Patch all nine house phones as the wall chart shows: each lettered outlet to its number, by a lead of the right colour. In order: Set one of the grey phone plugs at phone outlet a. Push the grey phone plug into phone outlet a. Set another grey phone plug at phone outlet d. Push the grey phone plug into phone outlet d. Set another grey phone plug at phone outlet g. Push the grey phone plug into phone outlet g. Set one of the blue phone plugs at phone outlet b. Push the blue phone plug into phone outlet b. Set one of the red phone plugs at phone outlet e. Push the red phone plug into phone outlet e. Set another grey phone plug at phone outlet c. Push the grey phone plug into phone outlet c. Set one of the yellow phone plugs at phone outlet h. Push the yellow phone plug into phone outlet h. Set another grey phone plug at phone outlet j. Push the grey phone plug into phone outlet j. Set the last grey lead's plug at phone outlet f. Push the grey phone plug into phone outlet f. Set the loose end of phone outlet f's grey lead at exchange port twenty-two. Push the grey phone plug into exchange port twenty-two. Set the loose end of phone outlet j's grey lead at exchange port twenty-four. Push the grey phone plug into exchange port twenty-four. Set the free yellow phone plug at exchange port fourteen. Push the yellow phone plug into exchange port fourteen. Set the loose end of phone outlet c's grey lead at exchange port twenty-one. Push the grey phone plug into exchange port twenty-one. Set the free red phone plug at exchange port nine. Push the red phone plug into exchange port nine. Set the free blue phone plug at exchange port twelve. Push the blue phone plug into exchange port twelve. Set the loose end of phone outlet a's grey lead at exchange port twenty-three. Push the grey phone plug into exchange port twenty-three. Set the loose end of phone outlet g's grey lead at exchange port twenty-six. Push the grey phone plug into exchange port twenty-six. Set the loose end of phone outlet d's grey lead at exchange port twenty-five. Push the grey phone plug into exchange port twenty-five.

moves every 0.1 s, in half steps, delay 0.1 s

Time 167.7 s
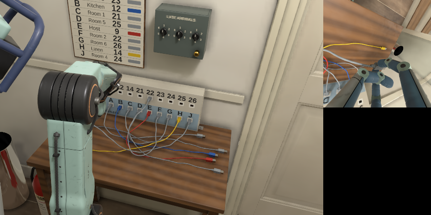C535 R439668468460589523423454544019t500526610i512503642m487503643e458581373

R595498535500550500500
R594502536501550499500
R592500535500550497500
R594500536500552497500
R593502538501550499500
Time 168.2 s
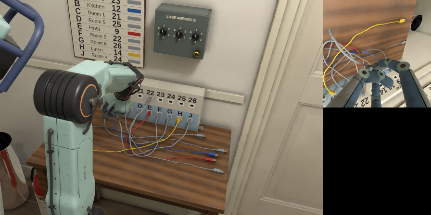C535 R466666478474588539453453575019t500526610i512503642m487503643e456581375

R594500542501550499500
R599500543500550500500
R602500546501550499500
R604502548500550497500
R602504548500546497500
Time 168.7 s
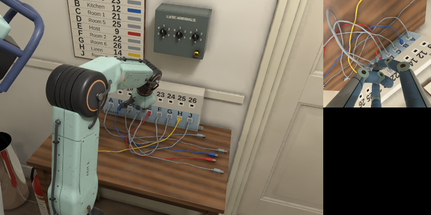C535 R493665489494588547492453588019t500526610i512503642m487503643e460583385

R595510550501538499500
R576520553501530499500
R557532554501524499500
R534538549501516499500
R516538539
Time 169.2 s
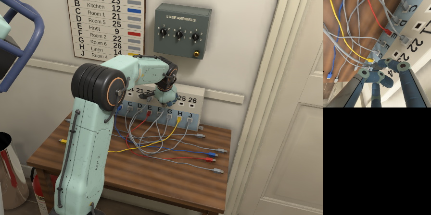C535 R516669502510588546522453586019t500526610i512503642m487503643e469590400

R507524522
hold
hold
hold
hold
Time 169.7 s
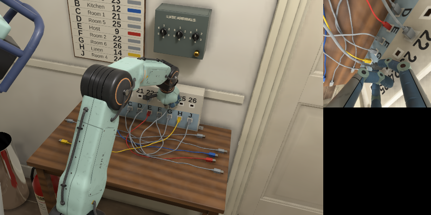C535 R518674507512588546524453585019t500526610i512503642m487503643e471593405

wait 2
R499500501
R500502506501500496500
R501502511502500491500
R502500515
R502500515
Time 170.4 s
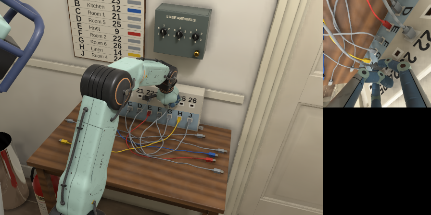C535 R518674508515587547522451584019t500526610i512503642m487503643e471593406

R504500514
R504500514
hold
R501502501
hold
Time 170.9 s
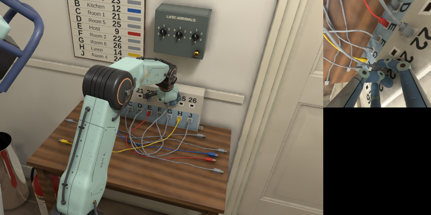C535 R519674511515587547522451584018t500526610i512501641m487501642e472595408

hold
Rt500499498i504503499m497503499
Ri506505499m494505499
hold
Rt500500501i506505499m494505499
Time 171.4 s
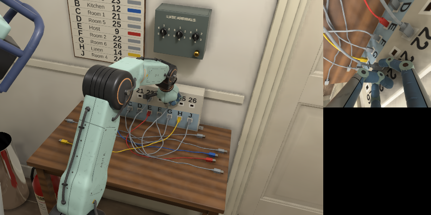C535 R519674511515587547522451584023t500525608i516505640m483504641e472594408

Ri507506503m494506503
Rt500500502i502504504m498505504
Rt500500502i497501503m502502503
Ri497500503m502501503
Ri499501503m501501502
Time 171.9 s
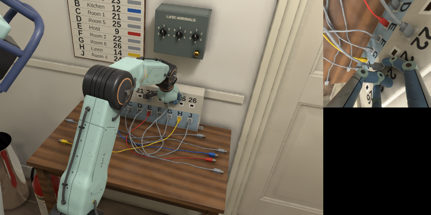C535 R519674511515587547522451584031t500525611i520510644m479510644e472594408

hold
hold
hold
R493500478
R486502458
R488500468
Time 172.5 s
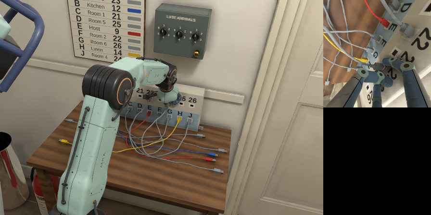C535 R519674510515587547522451584032t500525611i520511646m480511646e471593406

hold
hold
R500500500
hold
hold
